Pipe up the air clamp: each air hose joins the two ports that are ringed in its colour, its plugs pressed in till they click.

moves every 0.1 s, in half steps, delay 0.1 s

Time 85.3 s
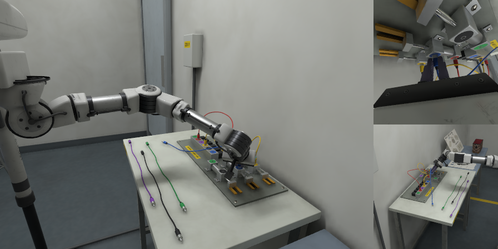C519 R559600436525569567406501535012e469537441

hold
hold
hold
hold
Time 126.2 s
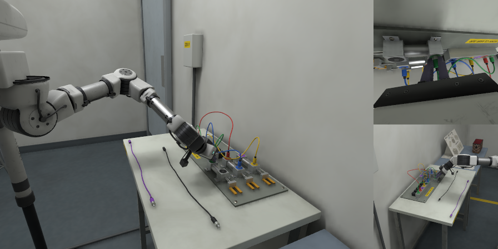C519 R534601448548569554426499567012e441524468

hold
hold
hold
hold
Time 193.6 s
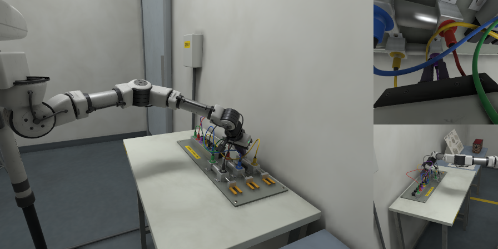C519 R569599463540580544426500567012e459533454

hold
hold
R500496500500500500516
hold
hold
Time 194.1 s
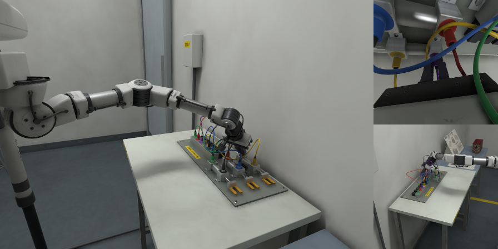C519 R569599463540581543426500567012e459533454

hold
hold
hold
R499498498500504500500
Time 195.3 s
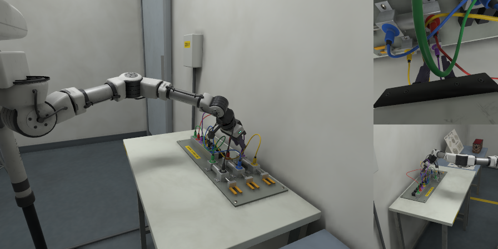C519 R564589459553581525458499591028e446527464

R440456477498526501500e434468533
R433452477498514501500
R431450478498506501500
R443458482
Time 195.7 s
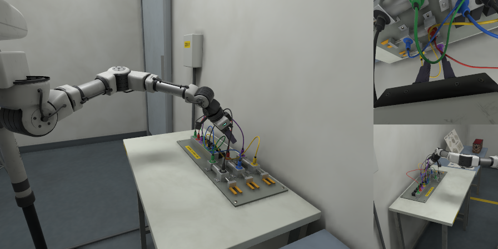C519 R553580454557581514477500597028e433521471

R459470488
R478484492
R491494497
hold
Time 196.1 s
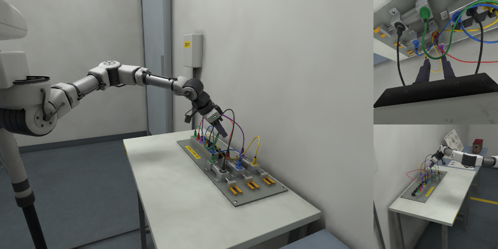C519 R544574452557581513478500598028e425517474

hold
hold
hold
hold
R488498496e493490500
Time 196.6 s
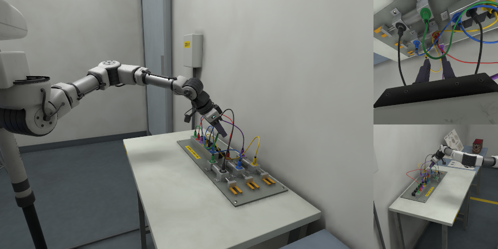C519 R543573451557581513478500598028e425516474

R475496490e482484502
R449490480e459476507
R429486472500500500540e443474511
R413482466500500500540e433492517
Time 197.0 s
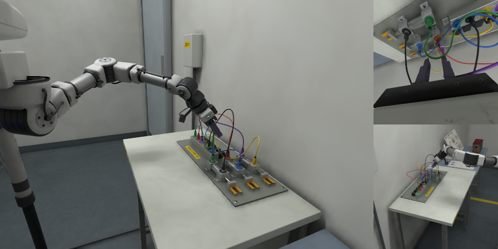C519 R536572449557581513478500598028e421514474

R408480464500500500540e428506521
R410478468500500500540e430506517
R418478472500500500540e436490508
R438482478500500500534e452488503
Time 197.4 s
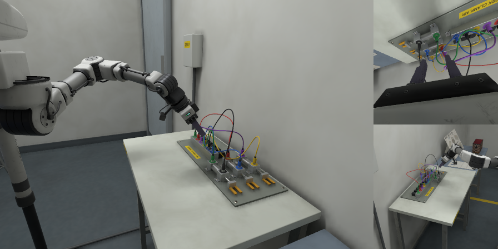C519 R518568442558581513478499598053e407513477

R461490487e468488499
R481496493498500501500
hold
hold
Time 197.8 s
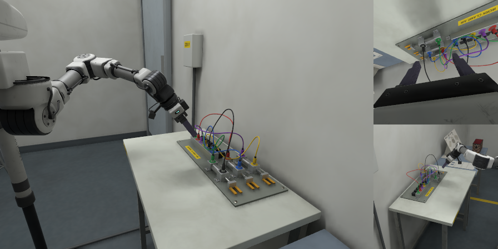C519 R511566439558581513478500598079e400510478

hold
hold
hold
hold
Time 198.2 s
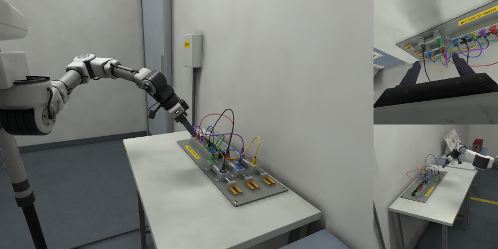C519 R511566439557581513478500598079e400510478

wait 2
R507508493500498500460
R516518485500494500460
R532536468501488497460
R544550455502482496500
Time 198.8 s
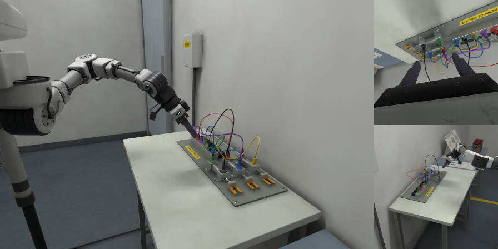C519 R512568438557581514476500597079e402511477

R555562445505478492462
R561566444506476487500e620532472
R561566454506476484500e613540468
R559562469508478483500e599544465
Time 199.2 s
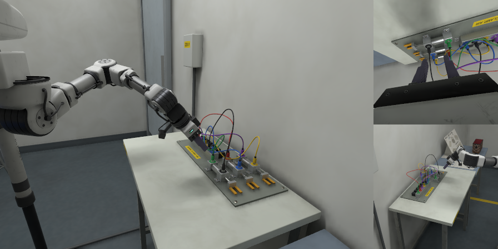C519 R523580428559577524463500593039e424516474

R547552488506482487500
R536540501505488490500
R522522508
R510510505
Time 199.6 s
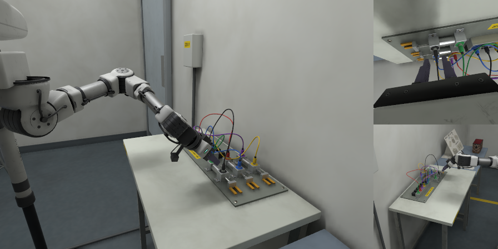C519 R533590424562570535451500587030e439524469

hold
R501502502
hold
hold
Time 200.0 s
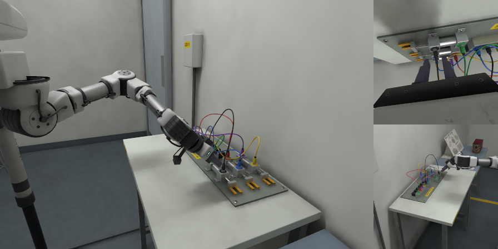C519 R534592425563569536450500587030e440526468

hold
R504504502
R509510503
R517520508
R521524510
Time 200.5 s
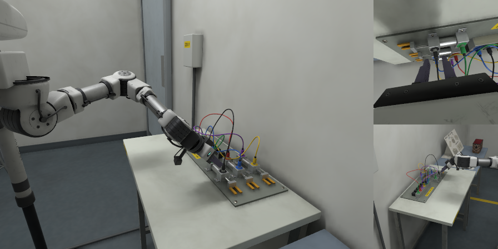C519 R535593425563569536450500587030e440527468

R523528514e509512496
R522526512
R518520510
R513516508
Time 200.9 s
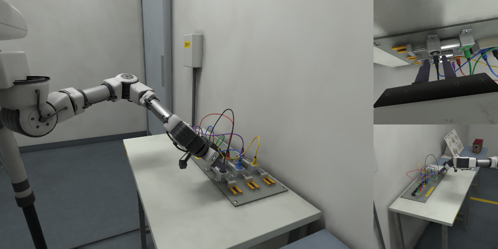C519 R540598428563569536450500587030e442530467

R507508503
hold
hold
R500500500500500500470
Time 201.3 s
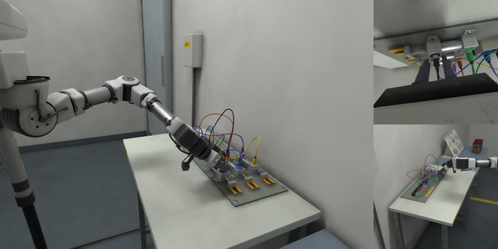C519 R542600429562569536450500587030e443531467

hold
hold
hold
hold
hold
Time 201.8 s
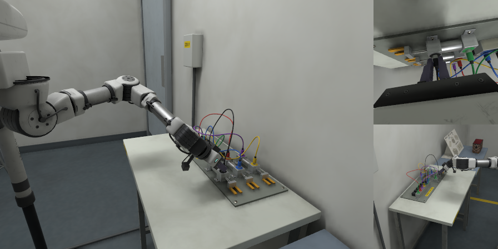C519 R542600429562570536450500587013e443531467

hold
R500504500
R500508500
R500516500
R500524500
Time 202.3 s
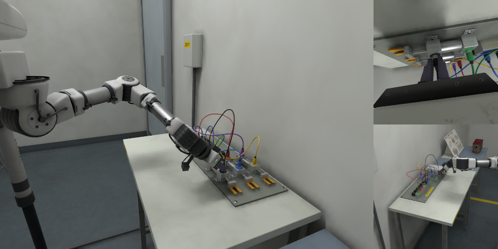C519 R542600429563569536450500587012e443532467

R500528500
R500530500
R500520500
R502508499e498492501
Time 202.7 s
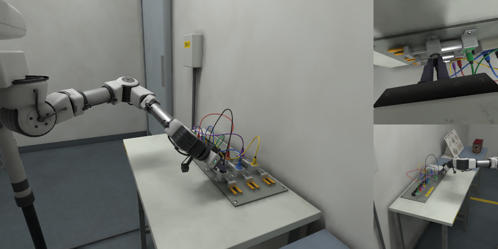C519 R541600429564567537450500587012e443533467

R502500499e498486501
R502496499
hold
hold
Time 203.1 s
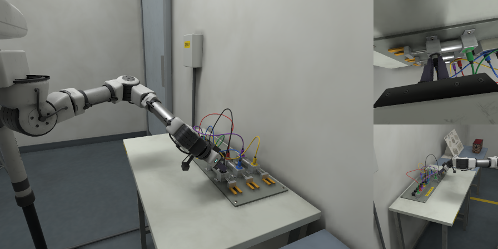C519 R542600429562570536450500587012e443531467

hold
hold
R500496500499500498516
hold
hold
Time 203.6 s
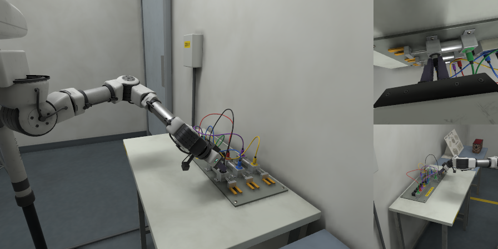C519 R542600429562570536450500587012e443531467

hold
R498500501
R493494497
R486484493
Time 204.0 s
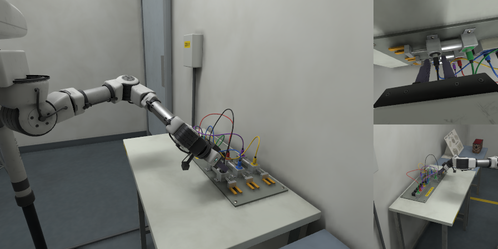C519 R541599429563569535450501587028e443531467

R471468485501500502500
R457452478499500503540e483462504
R444436472496500505540e474446505
R434426469495500508540
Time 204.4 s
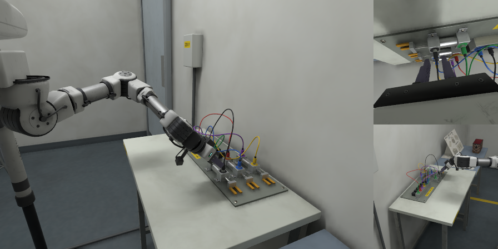C519 R535592425562570535450500587028e440527468

R428418470495500510540
R427418468494500513537e461444506
R432424472493500514500e463448502
R442436476493500512500e469476508
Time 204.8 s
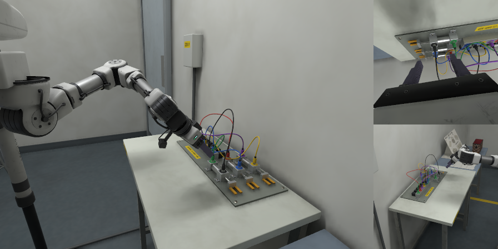C519 R520576419557576532451500587068e433515469

R459454484495500508500e482502509
R475472490497500507500e494512506
R490486495e499506503
R496496498e501504502
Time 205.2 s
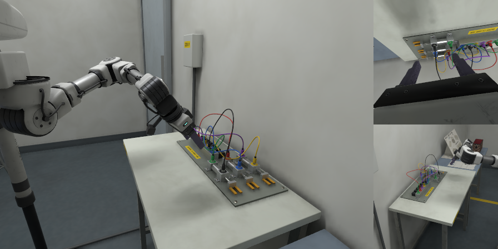C519 R512567415552580530451500587080e429513471

hold
hold
hold
hold
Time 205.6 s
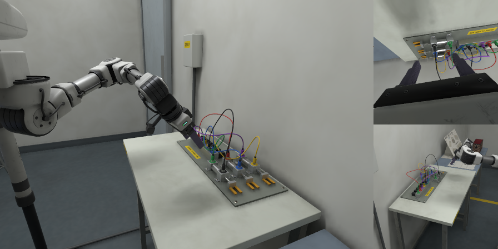C519 R512567415552580530451500587080e429514471

hold
hold
hold
hold
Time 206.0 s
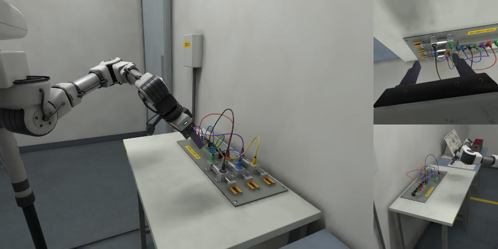C519 R512567415552580530451500587080e429514471

hold
hold
hold
hold
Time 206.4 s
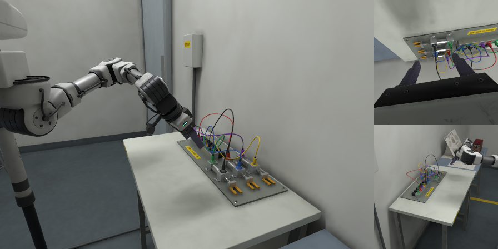C519 R512567415552580530451500587080e429514471

done
